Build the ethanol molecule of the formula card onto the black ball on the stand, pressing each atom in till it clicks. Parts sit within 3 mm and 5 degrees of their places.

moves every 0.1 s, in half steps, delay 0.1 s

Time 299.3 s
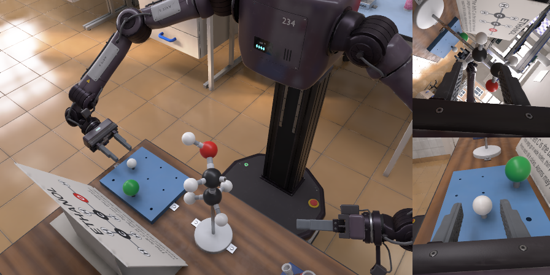C546 R428718440576526441438503422048e440642512 L548677351407528523464419454047e648660402

hold
hold
hold
hold
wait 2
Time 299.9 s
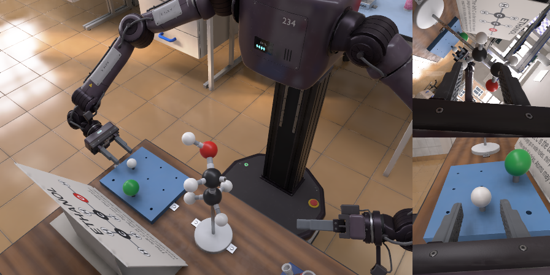C546 R428721440576526440437501422048e442646510 L548677351407528523465418454047e648660402

R504498501
hold
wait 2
R522502484498500502500
R539508469
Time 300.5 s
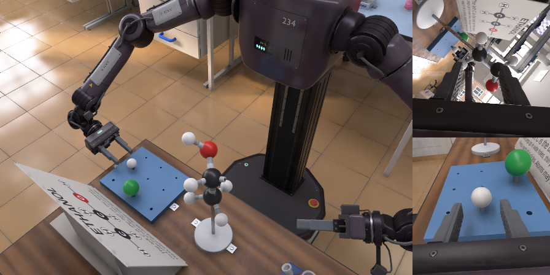C546 R428721440575526440437501422048e442646511 L548677351407528523465418454047e648660402

R539510469
R531508478500500500460
R518504489500500500460
R510502496500502500460
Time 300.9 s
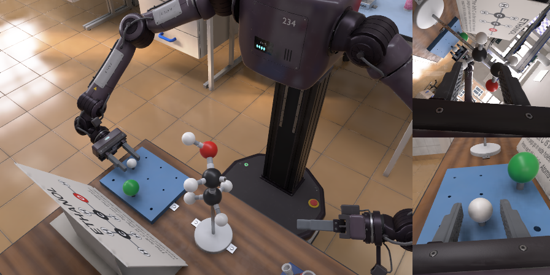C546 R436723433575526440437500422048e442646511 L548677351407528523465418454047e648660402

R504500499
R502498502500500500460
hold
hold
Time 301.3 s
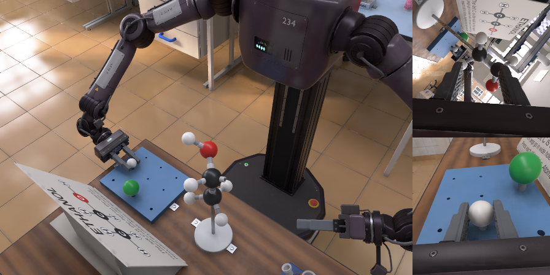C546 R437723433575526439437500422030e442647512 L548677351407528523465418454047e648659402

hold
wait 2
R500472502
R503446504
R515436514501500506500
